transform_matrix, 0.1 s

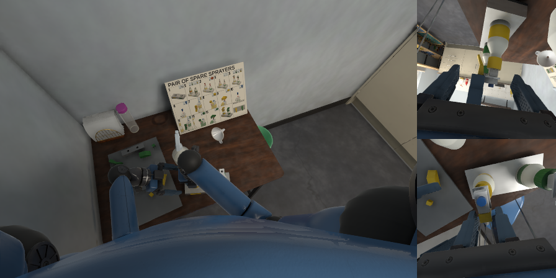R 332 32 186, 0 1 -100, -4 -100 -1, 33. L 346 98 185, 1 -83 -56, 100 1 -1, 94. Base. Camera 95 -6 990, 47 -5 -88, -10 -100 0
right matrix: 0.999 -0.035 0.003 0.332 -0.036 -0.999 0.011 0.032 0.002 -0.011 -1.000 0.186; gripper: 0.033
left matrix: -0.017 1.000 0.006 0.346 0.563 0.015 -0.826 0.098 -0.826 -0.011 -0.563 0.185; gripper: 0.094
base: 0.000 0.000 0.000

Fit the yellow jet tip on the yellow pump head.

right matrix: 0.999 -0.035 0.003 0.332 -0.035 -0.999 0.011 0.032 0.002 -0.011 -1.000 0.190
left matrix: 0.009 1.000 0.003 0.346 0.583 -0.003 -0.813 0.103 -0.812 0.009 -0.583 0.182; gripper: 0.088
